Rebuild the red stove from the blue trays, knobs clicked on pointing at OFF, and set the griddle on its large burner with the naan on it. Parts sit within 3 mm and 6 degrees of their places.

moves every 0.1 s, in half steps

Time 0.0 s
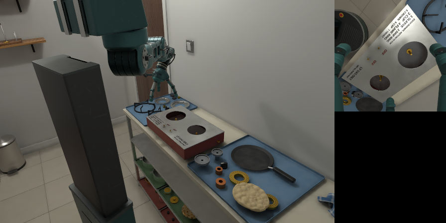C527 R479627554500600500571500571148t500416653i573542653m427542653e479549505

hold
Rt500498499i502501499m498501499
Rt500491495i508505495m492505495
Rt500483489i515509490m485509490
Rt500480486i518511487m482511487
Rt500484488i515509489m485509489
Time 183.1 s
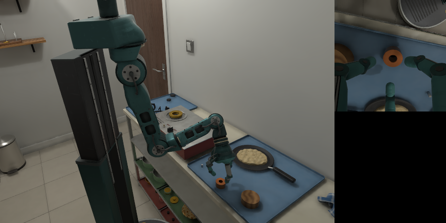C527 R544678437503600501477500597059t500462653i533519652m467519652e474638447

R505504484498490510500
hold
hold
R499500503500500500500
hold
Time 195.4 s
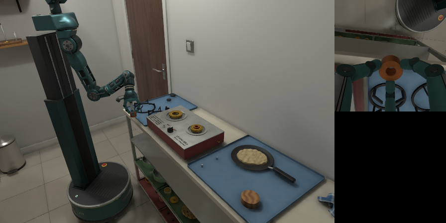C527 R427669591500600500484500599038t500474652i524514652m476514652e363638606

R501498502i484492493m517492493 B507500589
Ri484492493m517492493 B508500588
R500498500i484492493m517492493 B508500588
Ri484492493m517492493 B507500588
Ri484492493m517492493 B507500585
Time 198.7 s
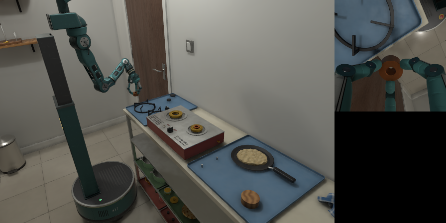C527 R421667675500600500417500555038t500474652i524514652m476514652e367637640

R581458491500514500500i484492493m517493493
R591454486500516500500i484492493m517493493
R593452480500518500500i484492493m517493493
R589452473499518498500i484492493m517493493
R589452467499518498500i484492493m517493493
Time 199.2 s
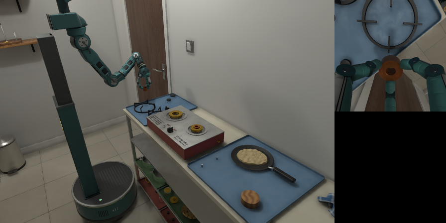C527 R444656671499600500426499567038t500474652i524514652m476514652e385629648

R588452461499516498500i484492493m517493493
R584452458500516500500i484492493m517493493
R581452453500518500500i484492493m517493493
R578452446499518498500i483492493m517493493
R573454441499516498500i483492493m517493493
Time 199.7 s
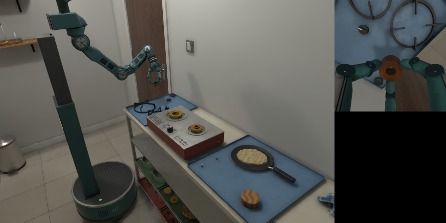C527 R467643659499600500438500578038t500474652i524514652m476514652e404617648

R571454436499516498500i484492493m517493493
R566452431500518500500i484492493m517493493
R560452428500518500500i484492493m517493493
R556452423499516498500i483492493m517493493
R551452419499516498500i483492493m517493493
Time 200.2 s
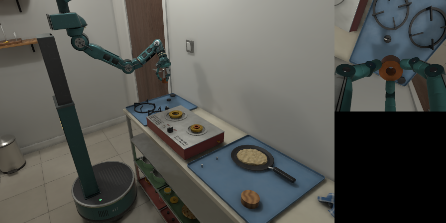C527 R484631641499600500450500587038t500474652i524514652m476514652e419604641

R545452415499518498500i483492493m517493493
R539452413500518500500i484492493m517493493
R533452410500518500500i484492493m517493493
R528454408499516498500i483492493m517493493
R523454408499516498500i483492493m517493493
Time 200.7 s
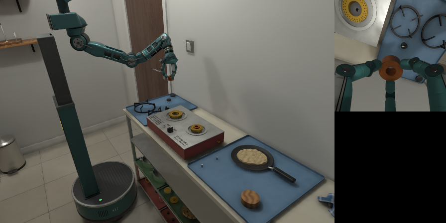C527 R494619617499600500465500594038t500474652i524514652m476514652e429590629

R518452406500516500500i483492493m517493493
R513452404500518500500i483492493m517493493
R508454404499518498500i483492493m517493493
R504454404499516498500i483492493m517493493
R498454407500516500500i483492493m517493493
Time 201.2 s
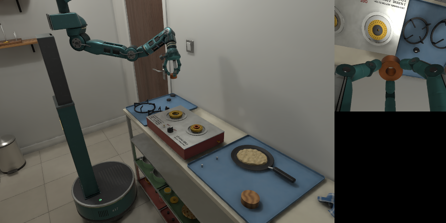C527 R498607592499600500480500598038t500474652i524514652m476514652e434576615

R494456411500516500500i483492493m517493493
R494464425498512501500i483492493m517493493
R496474446498508501500i483492493m517493493
R496482470499506498500i483492493m517493493
R499492489i483492493m517493493
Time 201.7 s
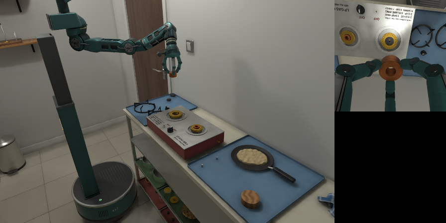C527 R497599574499600500490500599038t500474652i524514652m476514652e435564605

R500498500i483492493m517493493
Ri483492493m517493493
Ri483492493m517493493
R498500501i483492493m517493493
R498506501i483492493m517493493e503506501
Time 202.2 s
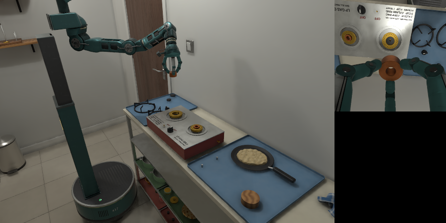C527 R497599574500600500490500600038t500474652i524514652m476514652e435564605

R500516500i483492493m517493493e500514500
R500526500i483492493m517493493e501526502
R500536500i483492493m517493493e501536502
R498544501i483492493m517493493e501544502
R498546501i483492493m517493493e501544502
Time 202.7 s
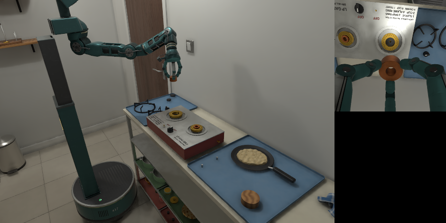C527 R497607574500600500490500600038t500474652i524514652m476514652e435572605

R498538501i483492493m517493493e501538502
R500530500500500500500i483492493m517493493e500530500
R500532500i483492493m517493493e502532499
R500540500i483492493m517493493e500540500
R498544501i483492493m517493493e501546502
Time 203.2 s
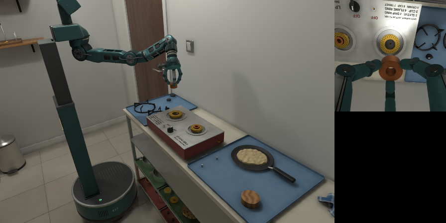C527 R497618574499600500490500600038t500474652i524514652m476514652e435582605

R498540501i483492493m518493493e500542500
R500536500i483492493m518493493e500536500
R500538500i483492493m518493493e500538500
R498540501i483492493m517493493e501542502
R498538501i483492493m518493493e500540500
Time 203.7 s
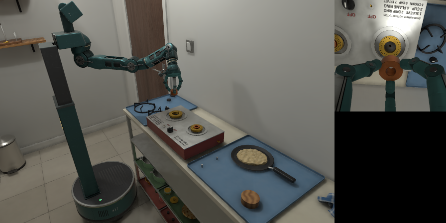C527 R497629574499600500490500600038t500474652i524514652m476514652e435594605

R500536500i483492493m518493493e500536500
R500536500i483492493m518493492e500536500
R498536501i483492493m518493492e502538499
R498538501i483492493m518493493e500540500
R500536500i483492493m517493493e500536500
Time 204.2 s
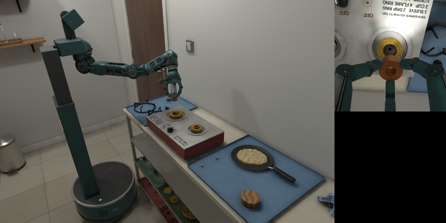C527 R497640574499600500490500600038t500474652i524514652m476514652e435604605

R500536500i483492493m517493493e500536500
R500534500i483492493m517493493e500536500
R498538501i483492493m517493493e500540500
R498536501i483492493m517493493e501538502
R500534500i483492493m517493493e500534500
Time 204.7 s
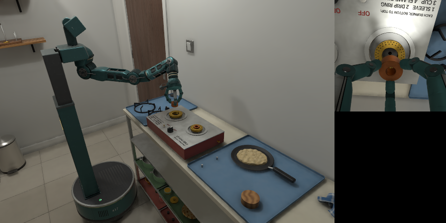C527 R497650574499600500490500600038t500474652i524514652m476514652e435614605

R500534500i483492493m517493493e500536500
R500536500i483492493m517493493e500538500
R498532501i483492493m517493493e503536501
R500524500i483492493m517493493e502526499
R500512500i483492493m517493493
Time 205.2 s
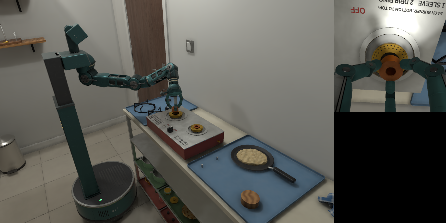C527 R497658574499600500490500600038t500474652i524514652m476514652e435623605

Ri483492493m518493493
Ri483492493m518493493
Ri483492493m517493493
Ri483492493m518493493
Ri483492493m518493493
Ri483492493m518493493
Ri483492493m518493493
R500502500i483492493m518493493
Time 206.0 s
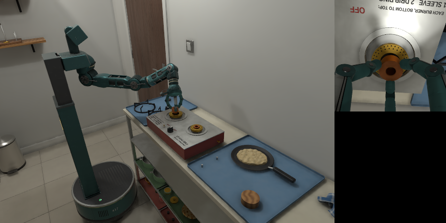C527 R497659574499600500490500600038t500474652i524514652m476514652e435624605

Ri483492493m518493493
R500504500i483492493m518493493
R500506500t500511496i483492493m518493493
R502508499i483492493m518493492
R500512500i483492493m518493493
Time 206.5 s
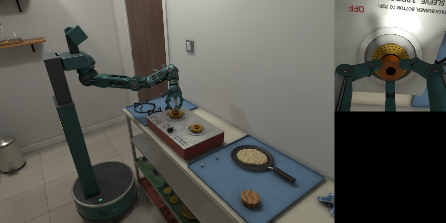C527 R497661574499600500490500600038t500473652i524514652m476514652e435624605

R500516500i483492493m518494493
R500522500i483492493m518494493
R500520500i483492493m518494493
R498514501i483492493m518493493
R500508500i483492493m518494493
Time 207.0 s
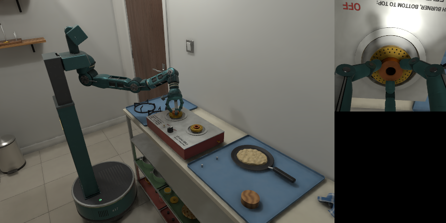C527 R497666574499600500490500600038t500473652i524514652m476514652e434628605

R500502500i483492493m518494493
Rt500507498i490495496m511496496
R498498501t500501500i498499500m502499500
Rt500499500i501500500m499500500
Rt500499500i501501500m499501500
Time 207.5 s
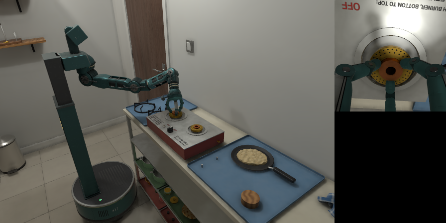C527 R497666574499600500490500600042t500472653i526515653m474515652e434628605

Rt500498499i501501499m499501499
R500500500t500495500i504502500m496502500
Rt500495500i503502500m497502500
hold
hold
hold
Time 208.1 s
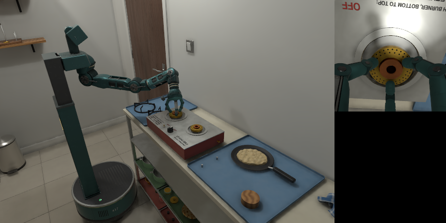C527 R497666574499600500490500600050t500467653i529517652m471516652e434628605

R499492503
R499482507500498500500
R499474525500494500500
R499472547500488500500t500497500i503502500m497502500
R498480577499482498500
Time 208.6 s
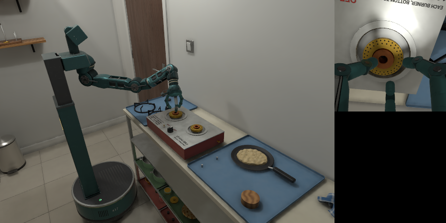C527 R497661581500600500484500599053t500465653i530517652m470517652e435628608

R497492597499478498500t500497500
R496506609500474500500
R497514611500474500500
R496520609499474498500
R496522609499472498500
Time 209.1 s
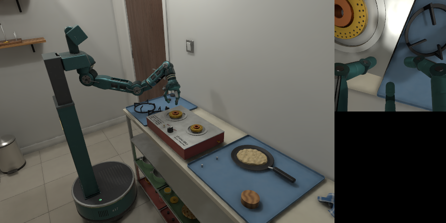C527 R496663610502600499462502592057t500463653i532518652m468518652e433640624

R496522609502472499500
R498522608502472499500
R497522611501472497500
R497522611499472498500
R498520608501474497500
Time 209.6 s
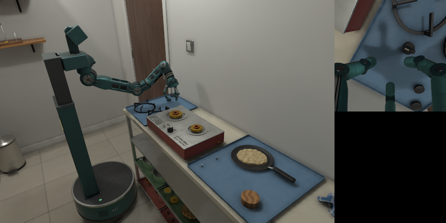C527 R495669639503600499439503579057t500463653i532518652m468518652e429647639

R496522609502474499500
R497522611502472499500
R498520608501472497500
R498520608501474497500
R497522611501474497500
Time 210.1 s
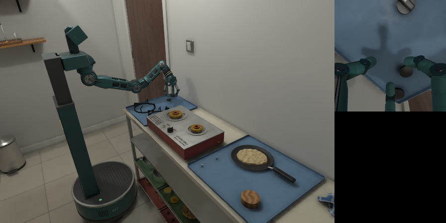C527 R494675668505600501422503562057t500463653i532518652m468518652e424648653

R497520611502474499500
R496520609502476499500
R498518604503476496500
R498520595503478496500
R498514572502484499500
